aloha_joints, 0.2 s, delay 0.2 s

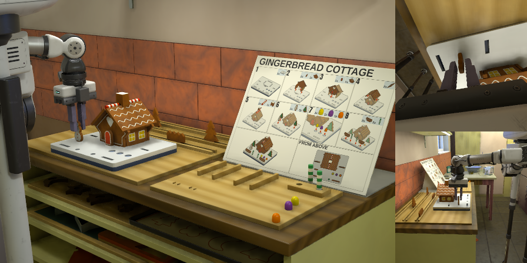R joints -84 108 88 116 73 83 -111, 636 183 928, 0 0 -100, 98 -17 0, 17. Torso joints 588. Base. Camera -602 -1051 1360, 80 54 -26, 55 -83 -2
[-1.471, 1.885, 1.543, 2.018, 1.276, 1.457, -1.931, 0.16, 0.588, 0.000, 0.000, 0.000]

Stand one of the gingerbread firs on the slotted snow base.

[-1.438, 1.898, 1.457, 1.947, 1.226, 1.548, -1.916, 0.16, 0.588, 0.000, 0.000, 0.000]
